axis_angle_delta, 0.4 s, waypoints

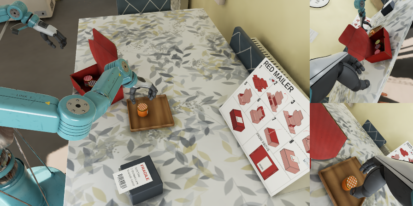R 613 -240 96, -5 1 -100, 98 -17 -5, 59, tips 15 10 124, 21 84 125, 4 84 125. L 473 265 162, 22 0 -98, -63 77 -14, 30, tips 15 -24 124, 21 -69 125, 4 -69 125. Base. Camera 197 -862 831, 43 55 -71, 78 -62 -1

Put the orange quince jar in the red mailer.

right position: 0.2 0.1 -6.0; rotation: -0.56 -0.83 -0.03 0.1; gripper: 6.0; thumb: 0.0 0.0 0.0; index: 0.0 0.0 0.0; middle: 0.0 0.0 0.0
left position: 0.0 0.0 0.0; gripper: 3.0; thumb: 0.0 0.0 0.0; index: 0.0 0.0 0.0; middle: 0.0 0.1 0.0
base: 0.0 0.0 0.0
